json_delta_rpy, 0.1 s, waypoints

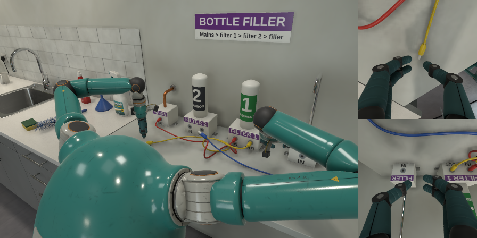R 491 -300 136, 69 -6 -72, 2 100 -6, 23, tips 0 -21 146, 12 20 147, -12 20 147. L 408 281 62, 0 0 -100, -72 -69 0, 23, tips 0 21 146, 12 -19 147, -12 -20 147. Base. Camera -294 -436 628, 72 52 -46, 56 -83 -6

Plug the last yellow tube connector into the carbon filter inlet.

{"right": {"position": {"x": -0.2, "y": 0.4, "z": 0.3}, "grip": 0.19, "thumb": {"thumb_x": 0.0, "thumb_y": -0.5, "thumb_z": 0.0}, "index": {"index_x": 0.0, "index_y": 0.7, "index_z": -0.2}, "middle": {"middle_x": 0.0, "middle_y": -0.1, "middle_z": 0.1}}, "left": {"position": {"x": 1.1, "y": -1.8, "z": -2.0}, "rotation": {"roll": 0.0, "pitch": 0.0, "yaw": -1.0}, "thumb": {"thumb_x": 0.0, "thumb_y": 0.8, "thumb_z": 0.0}, "index": {"index_x": 0.0, "index_y": 0.0, "index_z": 0.5}, "middle": {"middle_x": 0.0, "middle_y": -0.8, "middle_z": -0.8}}, "base": {"forward": 0.5, "left": 0.0, "turn_left": 0.0}}
